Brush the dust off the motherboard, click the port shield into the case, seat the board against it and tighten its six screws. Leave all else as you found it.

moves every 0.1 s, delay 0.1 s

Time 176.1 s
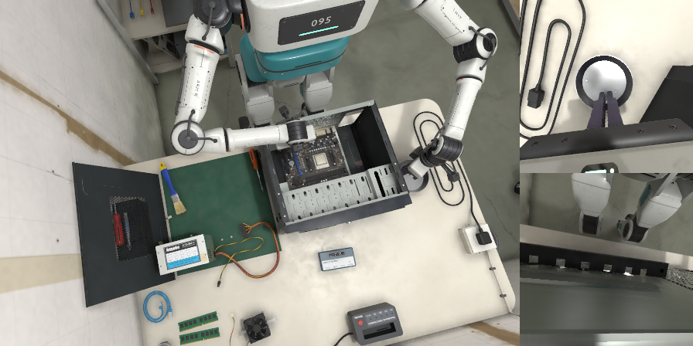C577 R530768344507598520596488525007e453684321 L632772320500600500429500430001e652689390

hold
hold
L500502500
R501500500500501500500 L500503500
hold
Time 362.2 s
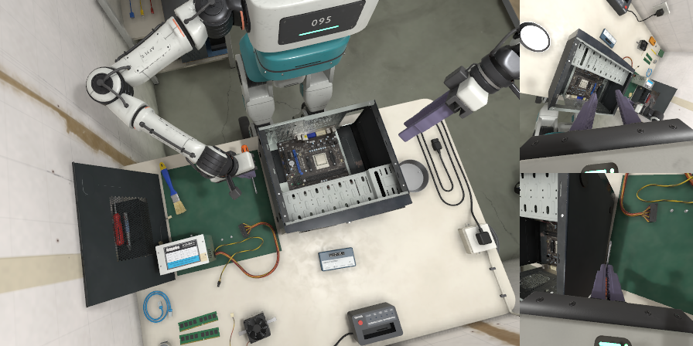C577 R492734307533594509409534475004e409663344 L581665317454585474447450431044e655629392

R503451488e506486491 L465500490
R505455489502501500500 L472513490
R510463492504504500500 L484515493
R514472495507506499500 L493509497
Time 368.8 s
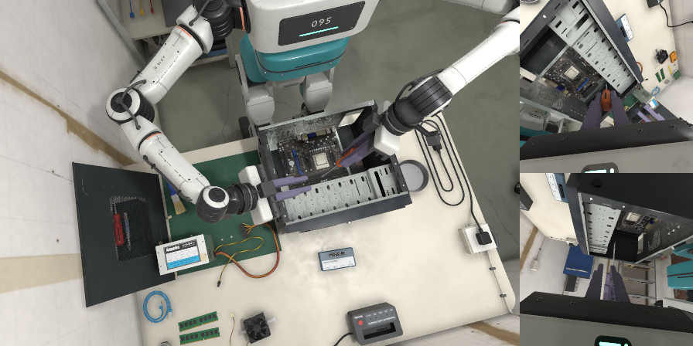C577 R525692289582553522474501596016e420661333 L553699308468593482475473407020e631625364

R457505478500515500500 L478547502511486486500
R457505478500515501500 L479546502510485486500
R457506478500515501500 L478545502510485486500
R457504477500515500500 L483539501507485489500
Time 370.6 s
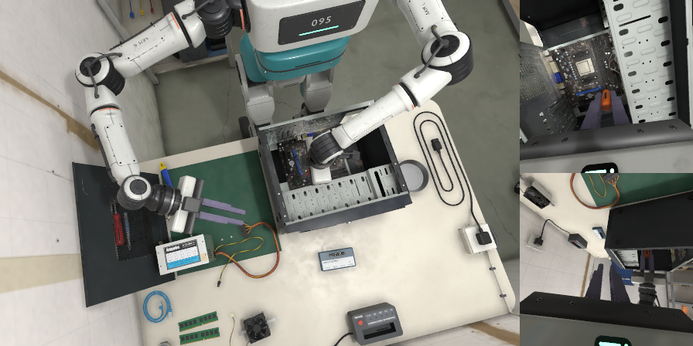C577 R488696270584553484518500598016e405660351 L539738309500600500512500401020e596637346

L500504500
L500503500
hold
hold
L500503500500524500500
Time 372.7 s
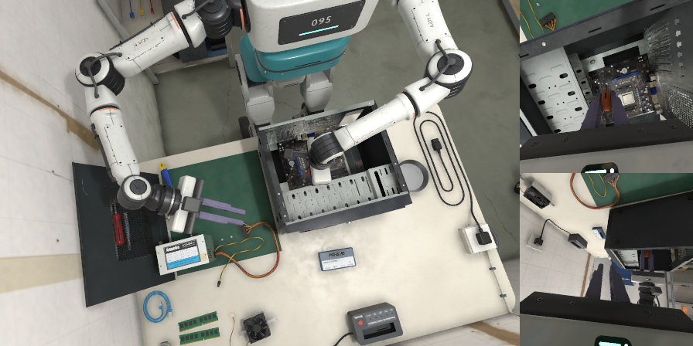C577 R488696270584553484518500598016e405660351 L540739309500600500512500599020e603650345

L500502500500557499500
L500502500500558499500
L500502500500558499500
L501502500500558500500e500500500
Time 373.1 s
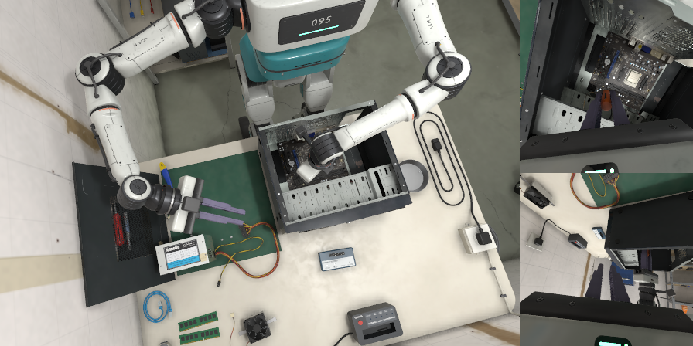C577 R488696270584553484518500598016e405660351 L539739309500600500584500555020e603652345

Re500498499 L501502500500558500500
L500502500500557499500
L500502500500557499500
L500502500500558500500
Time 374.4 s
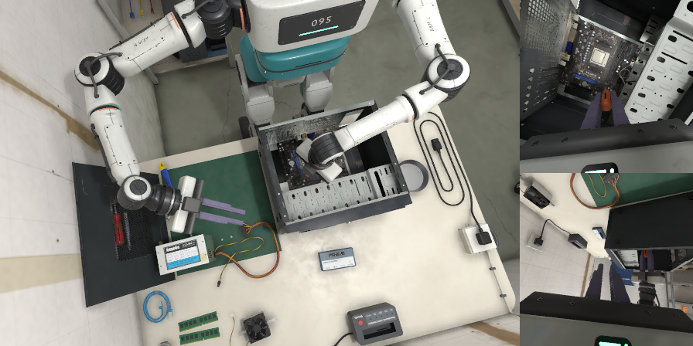C577 R488696270584553485518500598016e405660351 L539738309500600499576500435020e604653345

L500500500501445500500
L500500499500443500500
L500500500500442500500
L500500500500442500500e498495500
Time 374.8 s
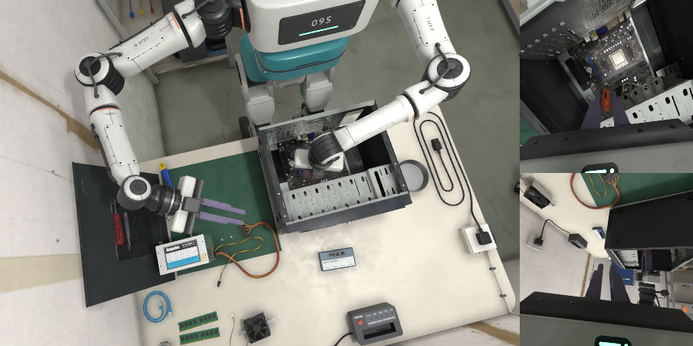C577 R488696270584553484518500598016e405660351 L540738309500600500599500512020e603652345

L501499500500443500500
L501499500500443500500
L501500500500442500500
L500500500500442500500e499492501
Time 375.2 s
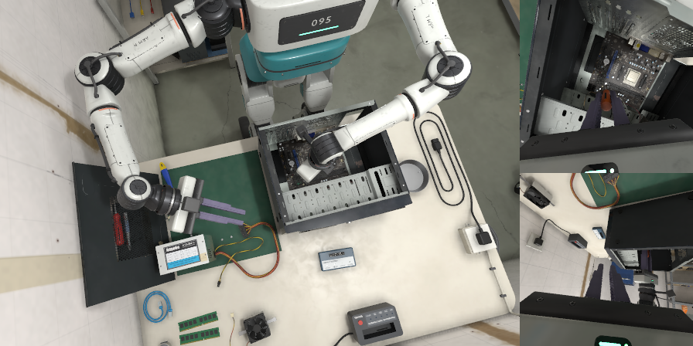C577 R488696270584553484518500598016e405659351 L540738309501600500544499590020e602651345

L500500501499443500500
L500500501500443500500
L500499500500443501500
L500500500500442500500
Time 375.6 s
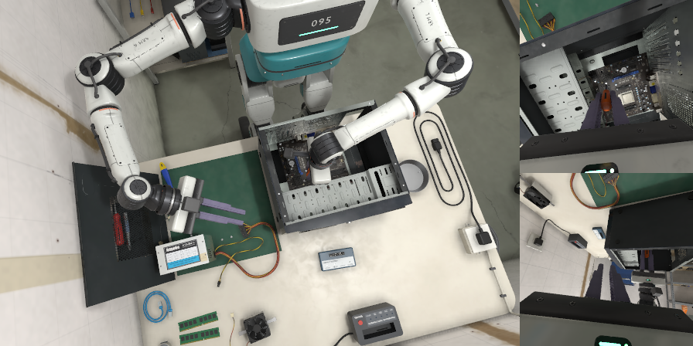C577 R488696270584553485518500598016e405660351 L540738309500600500460500592020e602648345

L500500501500442500500
L499500501500443500500
L500500500500443500500
L500500500500442500500
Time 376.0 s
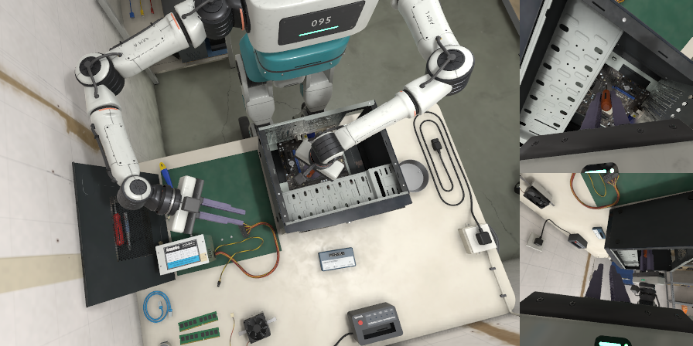C577 R488696270584553484518500598016e405660351 L540738310500600500408500538020e601646345

L499500500500442500500e495489501
L499499500500443500500
L500499500500443499500
L500500500500442499500
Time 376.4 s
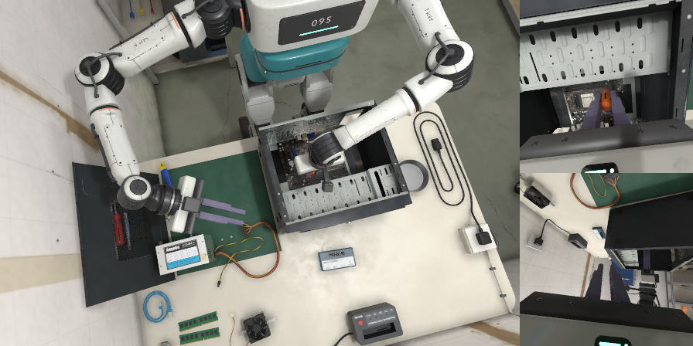C577 R488696270584553484518500598016e405660351 L540738310500600500417500444020e599641345

L499500500500442500500
L500500500500443500500
L500500500500443500500
L500501500500446500500
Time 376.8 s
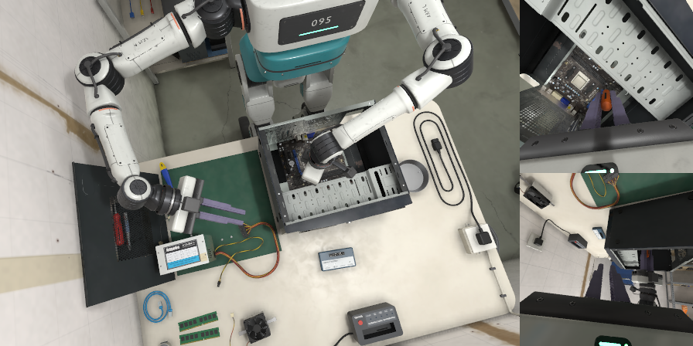C577 R488696270584553484518500598016e405660351 L539738309500600500479500402020e596638346

L500501499500467500500
L500500500500489500500
L500500500
hold
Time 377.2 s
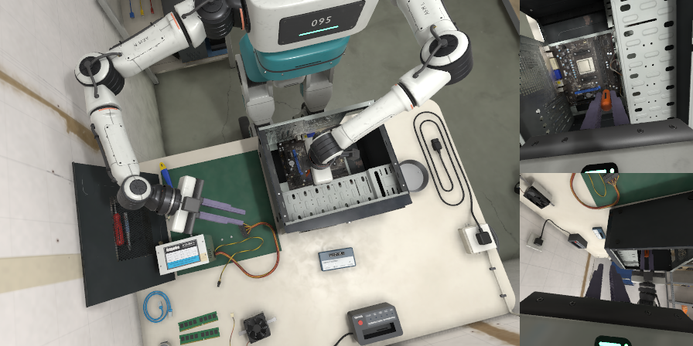C577 R488696270584553485518500598016e405660351 L539738309500600500520500402020e595636346

L500500500500504500500
L500501500500524500500
L500503501500546500500
L500503501500556500500
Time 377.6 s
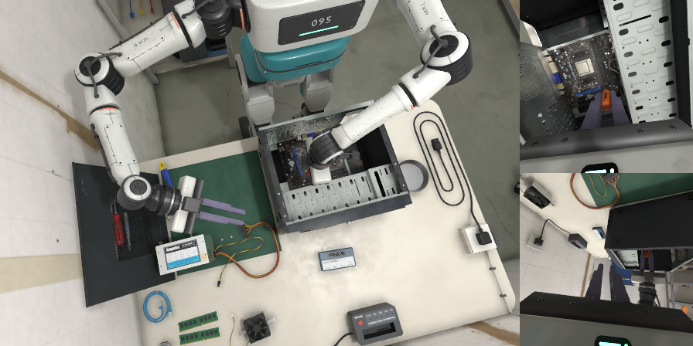C577 R488696270584553484518500598016e405660351 L539739309500600500494500400020e596638346

L500502501500558500500
L501502500501558500500
L501502500501558500500
L501502501501557500500
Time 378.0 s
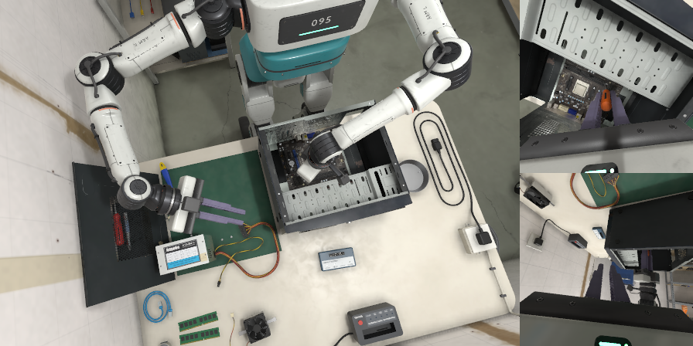C577 R488696270584553484518500598016e405660351 L539739309500600500420500441020e599643345

L501502501500557500500
L501502501500558500500e503507499
L501502500501558500500
L501502500501558500500
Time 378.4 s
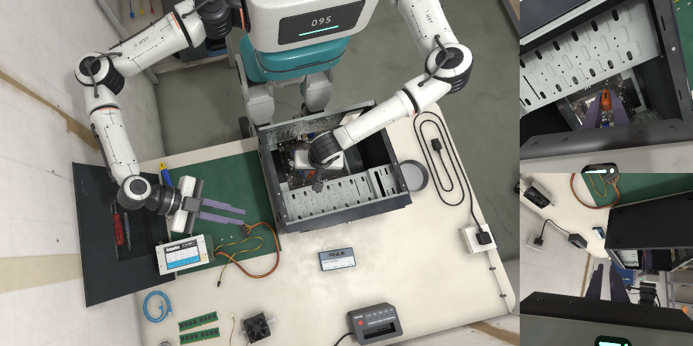C577 R488696270584553484518500598016e405660351 L540739309500600499403500524020e601646345

L501502500500558500500
L501502501500558499500
L501502500500558499500
L501502500501557499500e500503500
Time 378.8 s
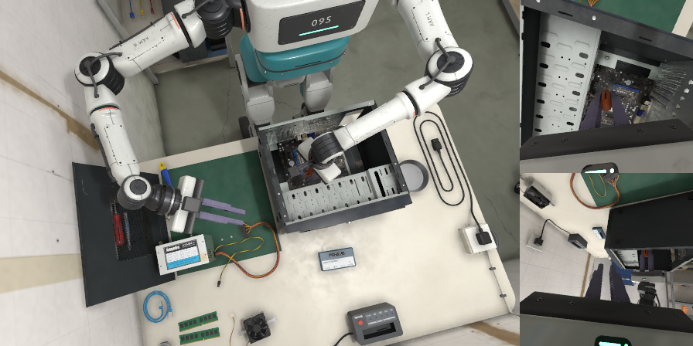C577 R488696270584553484518500598016e405660351 L540739309500600499456501590020e602649345

L501502500501557500500
L501502500500558500500
L500502500500558499500
L500502500500558499500
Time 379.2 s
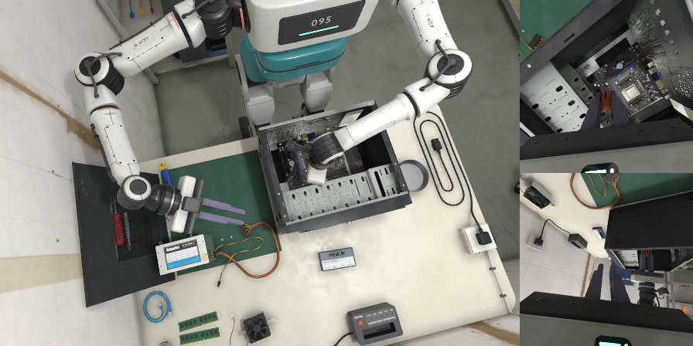C577 R488696270584553484518500598016e405660351 L540739309500600500541501591020e603651345

L500502500500558499500
L501502500500558500500
L500502500500558500500
L500502500500558499500
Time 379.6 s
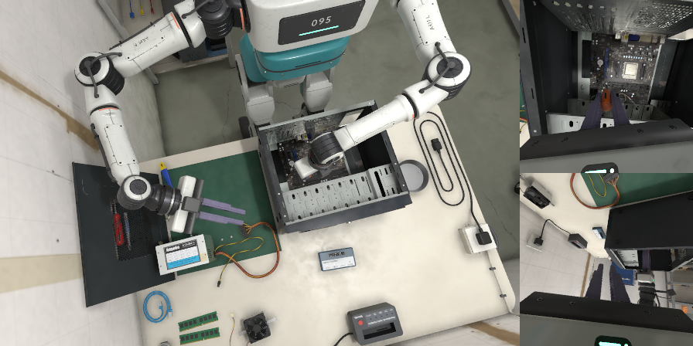C577 R488696270584553484518500598016e405660351 L540739309499600500596501526020e604653345

L500502500500557499500e499501500
L500502500500557500500
L500502500500554500500
L500502500500534500500
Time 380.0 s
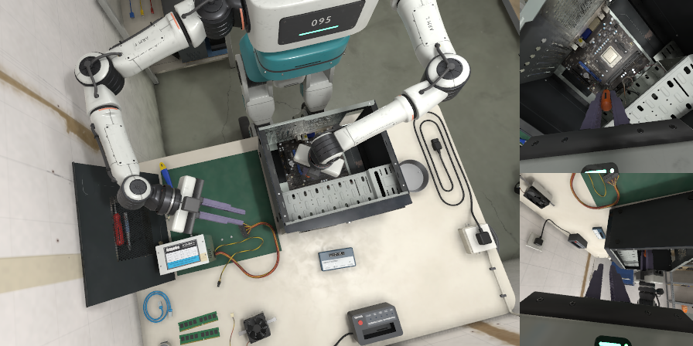C577 R488696270584553484518500598016e405660351 L539739309500600500583500444020e603654345

hold
hold
hold
L500499500
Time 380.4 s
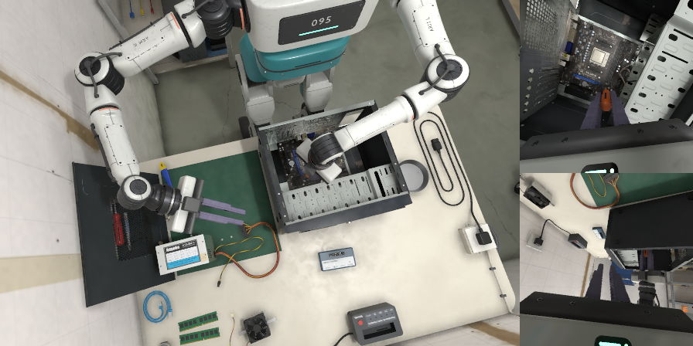C577 R488696270584553484518500598016e405660351 L539739309500600500570500428020e603654345

L500497500500494500500
L500497500500474500500
L500499500500453500500
L500500499500444500500
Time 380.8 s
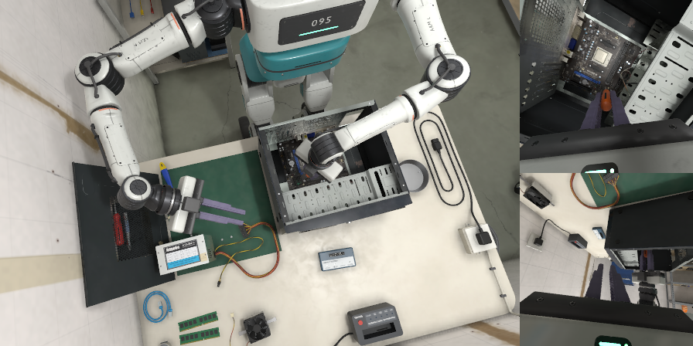C577 R488696270584553485518500598016e405660351 L539738309500600500587500450020e604653345

L500500499500443500500e498493500
L501500500500443500500
L501499500500443500500
L500500501500442500500
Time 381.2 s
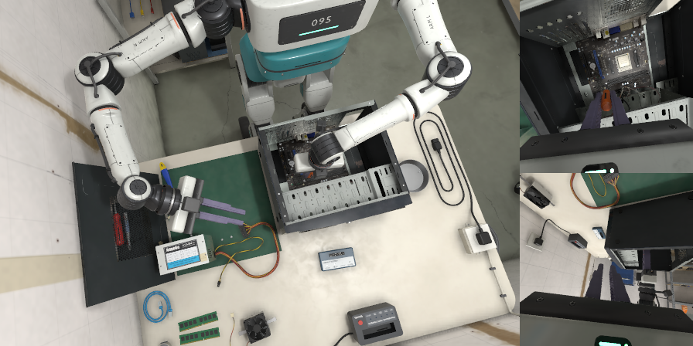C577 R488696270584553484518500598016e405659351 L540738309500600500594500534020e603651345

L500500500500442500500
L500500500500443500500
L500499500500443500500
L500500501500443500500e497493500
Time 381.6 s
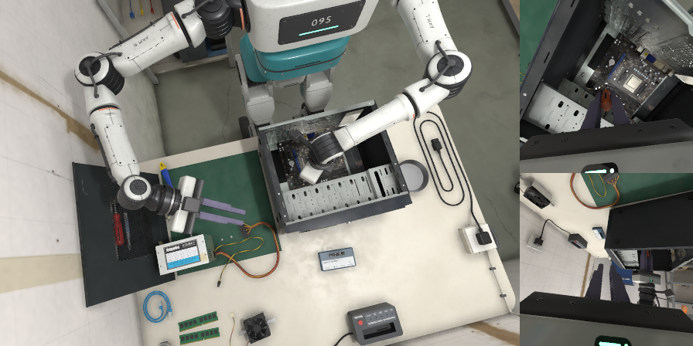C577 R488696270584553484518500598016e405659351 L540738309500600500534500594020e602650345

L501500501500442500500
L500500500499442500500
L500500500500443500500
L500500501500443500500
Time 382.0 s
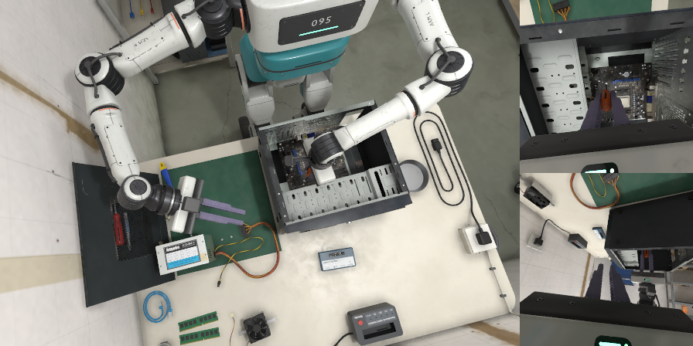C577 R488696270584553485518500598016e405660351 L540738309500600500450500587020e601647345

L500499500500442500500
L499499500500442500500
L500500500500443500500e496490501
L500500500500443500500
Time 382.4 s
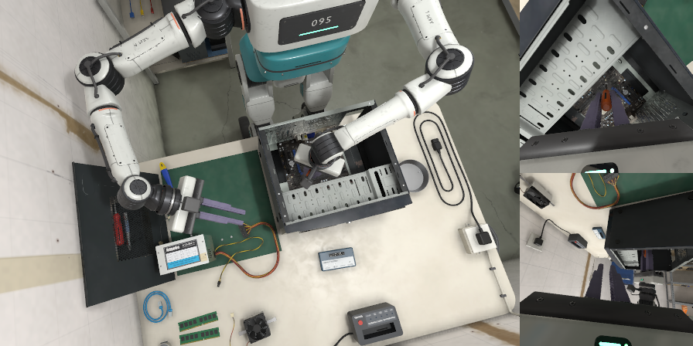C577 R488696270584553484518500598016e405660351 L540738309500600500401500517020e600644345

L500500500500443500500
L499500500500442500500
L499500500500442500500
L499500500500443500500
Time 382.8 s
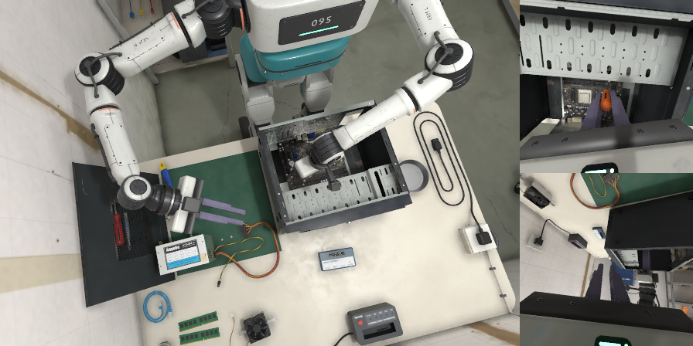C577 R488696270584553484518500598016e405660351 L539738309499600500424500435020e598641346

L500500500500443499500
L500500500500443500500
L500501500500446500500
L500500500500466500500
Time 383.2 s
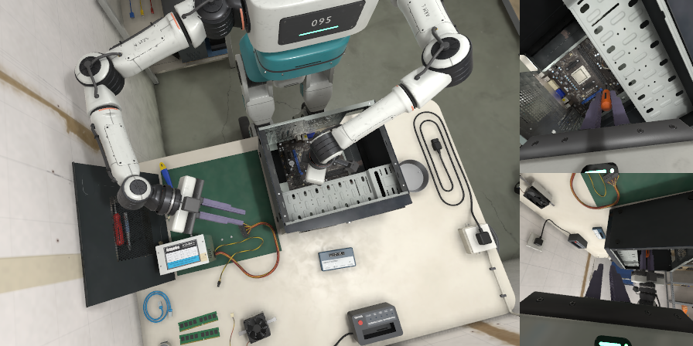C577 R488696270584553484518500598016e405660351 L539738309500600500500500400020e596637346

L500500500
hold
hold
L500501500500524500500
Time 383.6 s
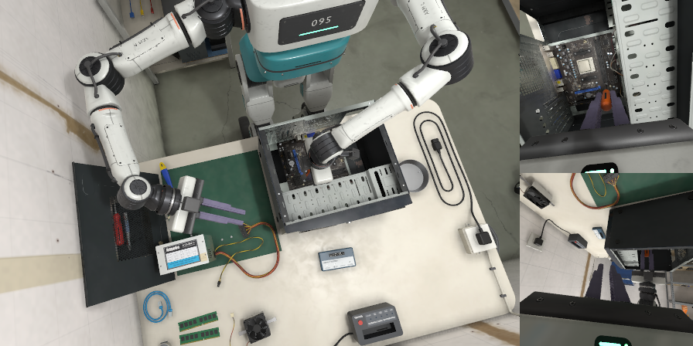C577 R488696270584553484518500598016e405660351 L539739309500600500520500402020e595636346

L500503501500549500500
L500503501500557500500
L500502500500557500500
L501502500500558500500
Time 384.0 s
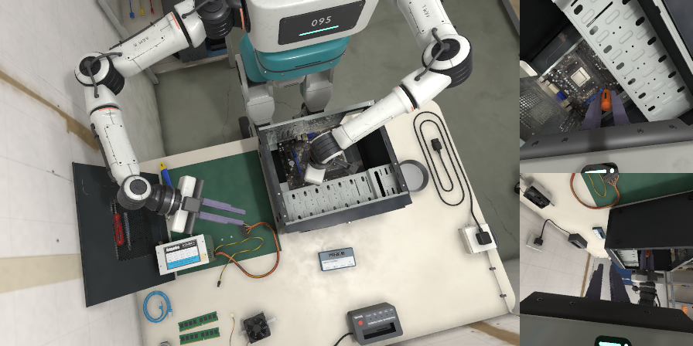C577 R488696270584553484518500598016e405660351 L539739309500600500453500412020e598641345

L501502500500558500500e504507499
L501502501500558500500
L501502500500558500500
L501502500500558500500
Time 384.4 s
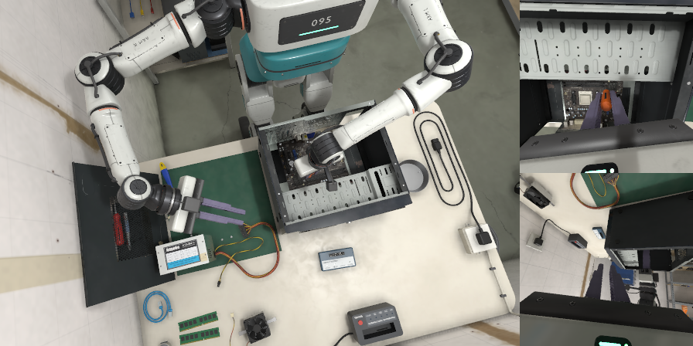C577 R488696270584553484518500598016e405660351 L540739310500600500402500480020e600644345

L501502500500557500500
L501502500500557499500
L501502500500558499500
L501502500500558500500
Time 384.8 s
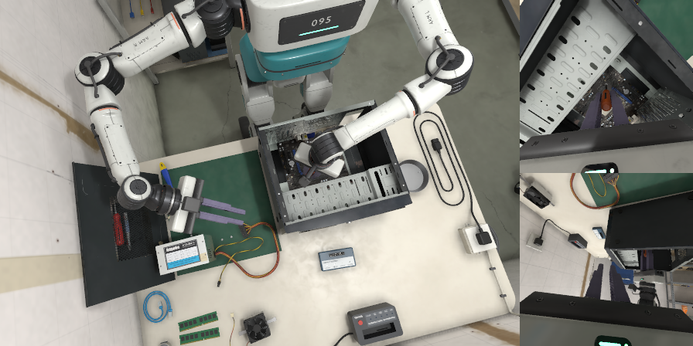C577 R488696270584553484518500598016e405660351 L540739309500600500422500562020e601647345

L501502500500558500500
L501502500500558499500e501504500
L500502500500558499500
L500502499500558499500
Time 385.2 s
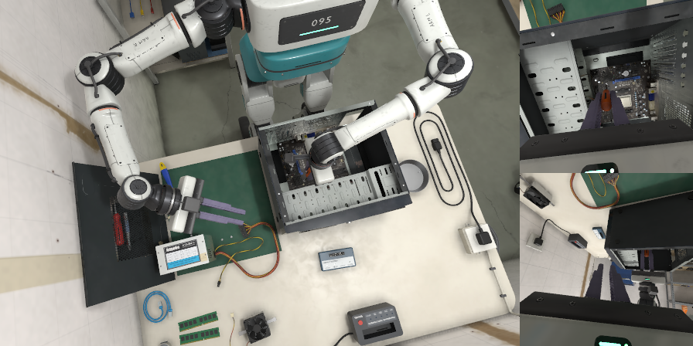C577 R488696270584553484518500598016e405660351 L540739309500600499498501600020e602649345

L501502499500558500500
L501502499500557500500
L500502500500557499500
L500502500500558499500e499501500
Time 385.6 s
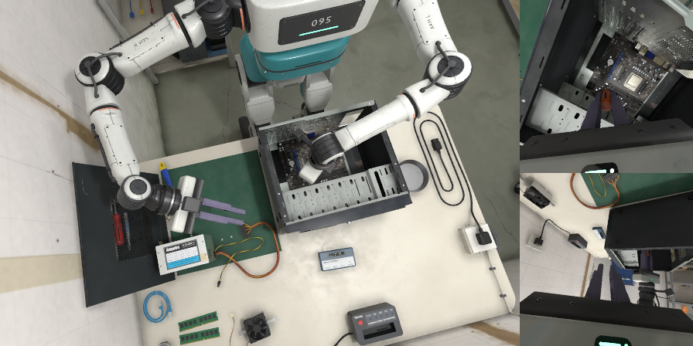C577 R488696270584553484518500598016e405660351 L540739309499600500576500565020e603652345

L500502500500558500500
L500502500500558500500
L500502500500558500500
L500502500500558500500
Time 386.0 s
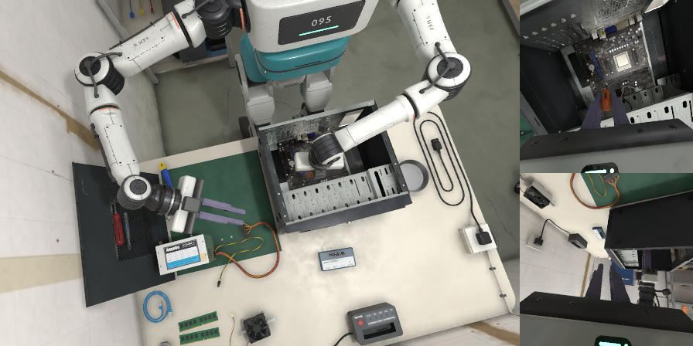C577 R488696270584553484518500598016e405660351 L540739309500600500596500472020e603653345

L500502500499554500500
L500502500499533500500
L500502500500511500500
hold
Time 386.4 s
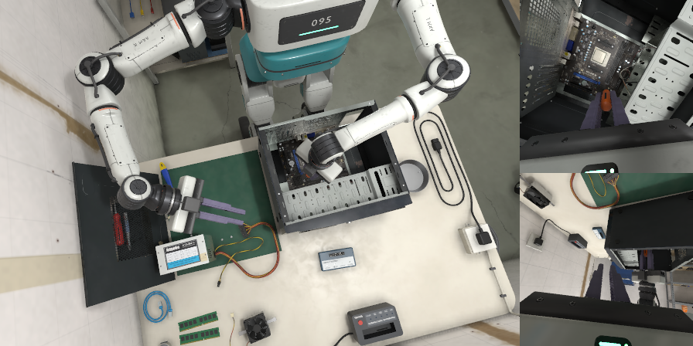C577 R488696270584553484518500598016e405660351 L539739309500600500570500429020e604654345

hold
L500499500
L500497500500494500500
L500497500500474500500
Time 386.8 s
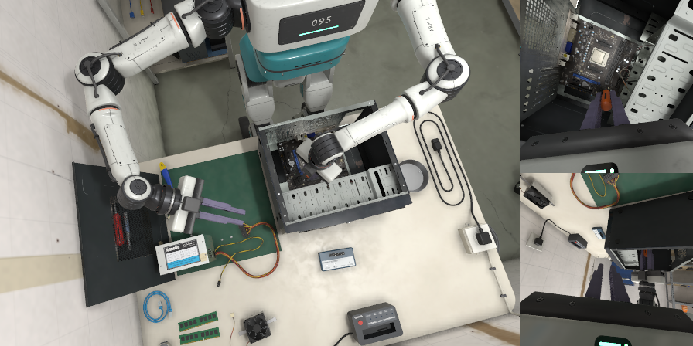C577 R488696270584553485518500598016e405660351 L539739309500600500571500429020e604654345

L500499500500453500500
L500500500500444500500e498493500
L500500500500443500500
L500499500500443500500
